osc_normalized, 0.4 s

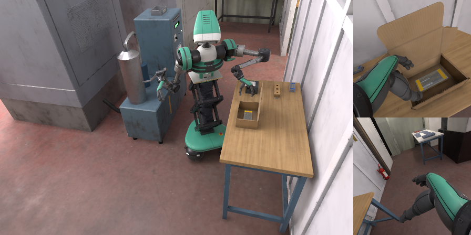R 363 -436 258, 66 45 -61, 58 -82 3, 96, tips 15 -12 123, 21 106 124, 4 106 125, -13 107 122, -28 104 102. L 472 176 190, 33 -17 -93, -57 -82 -5, 75, tips 15 -2 124, 24 -92 125, 7 -92 125, -10 -40 66, -21 -39 60. Base. Camera 1919 -647 1302, -77 13 -63, 23 97 -9

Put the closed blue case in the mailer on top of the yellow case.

[0.000, 0.000, 0.000, 0.000, 0.000, 0.000, -1.00, 0.000, 0.000, 0.000, 0.000, 0.000, 0.000, 0.000, 0.000, 0.000, 0.000, 0.000, 0.000, 0.000, 0.000, 0.000, -0.246, 0.165, 0.501, -0.017, 0.004, -0.090, -0.57, 0.000, 0.000, 0.000, 0.000, 0.000, 0.000, 0.000, 0.000, 0.000, 0.000, 0.000, 0.000, 0.000, 0.000, 0.000, 0.000, 0.000, 0.000]
